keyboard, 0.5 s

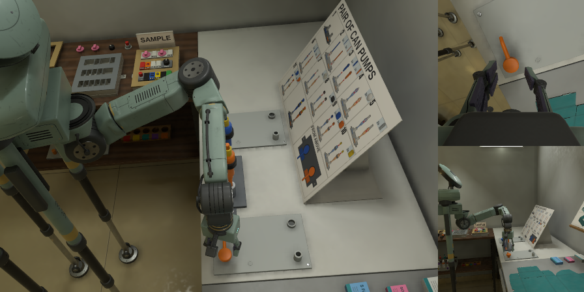R -54 976 462, 0 100 0, 95 0 -30, 54. Base. Camera 1053, -5 77 64, 100 7 0

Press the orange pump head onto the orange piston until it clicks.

> d1 f36
